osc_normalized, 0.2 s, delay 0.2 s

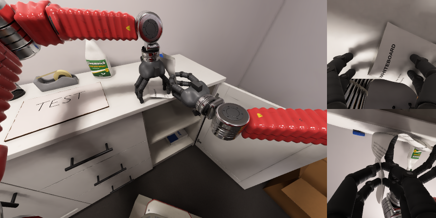R 570 81 905, 71 70 0, -68 69 -23, 0, tips 18 -6 148, 18 6 147, -18 7 148, -18 -7 148. L 554 171 834, 0 0 -100, 70 -71 0, 111, tips 18 63 147, 18 -63 146, -18 -63 146, -18 64 146. Head 16 44. Camera 190 22 1119, 69 20 -70, 28 -96 0

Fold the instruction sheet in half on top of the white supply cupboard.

[0.066, -0.072, -0.058, 0.106, 0.109, 0.003, 1.00, 0.000, 0.000, 0.000, 0.000, 0.000, 0.000, 0.000, 0.000, 0.000, 0.000, 0.000, 0.000, 0.001, -0.001, 0.031, 0.000, 0.000, 0.000, -0.75, 0.000, 0.000, 0.000, 0.000, 0.000, 0.000, 0.000, 0.000, 0.000, 0.000, 0.000, 0.000, 0.000, 0.000]
